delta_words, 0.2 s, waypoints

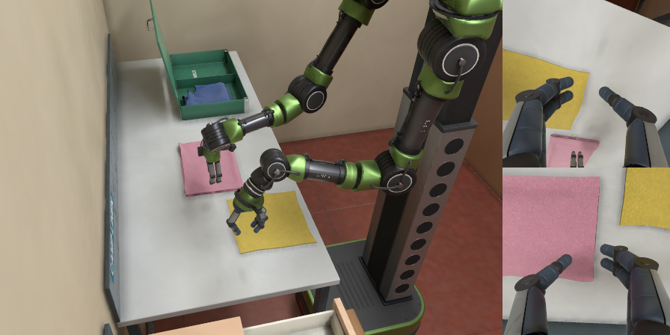R -130 1076 1231, -1 100 4, 31 4 -95, 41, tips 0 -30 146, 12 29 147, -12 29 147. L -7 1025 931, -5 100 -2, -92 -5 -40, 37, tips 0 28 146, 12 -27 147, -12 -27 147. Base. Camera 1953, 0 65 76, 100 -1 0

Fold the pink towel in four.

R right 2 down 17 away 1 cw 3 close 1t500501500i500500500m500500500 L close 1t500500500i500500500m500500500 B500500500
